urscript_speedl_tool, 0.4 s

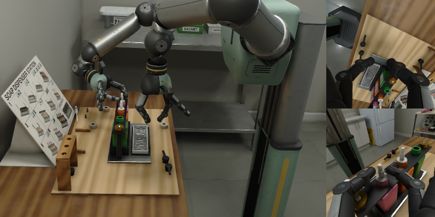R -129 590 1324, 77 24 -59, -62 5 -78, 18, tips 0 -18 145, 23 97 134, 0 17 146, -23 96 134. L 2 514 1008, 0 100 0, -92 0 -38, 21, tips 0 20 145, 23 -102 129, 0 -19 147, -23 -103 129. Base. Camera 764, 3 43 90, 100 -6 0

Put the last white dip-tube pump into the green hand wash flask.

speedl(in_tool([0.088, -0.024, -0.036, 0.00, -0.12, -0.26]), a=5) # right
rq_move(218) # right
set_thumb([0.000, 0.000, 0.000]) # right
set_index([0.000, 0.006, -0.004]) # right
set_middle([0.000, 0.000, 0.000]) # right
set_ring([0.000, 0.005, -0.004]) # right
speedl(in_tool([0.000, 0.000, 0.000, 0.00, 0.00, 0.00]), a=5) # left
rq_move(211) # left
set_thumb([0.000, 0.000, 0.000]) # left
set_index([0.000, 0.000, 0.000]) # left
set_middle([0.000, 0.000, 0.000]) # left
set_ring([0.000, 0.000, 0.000]) # left
set_base([0.000, 0.000, 0.000])
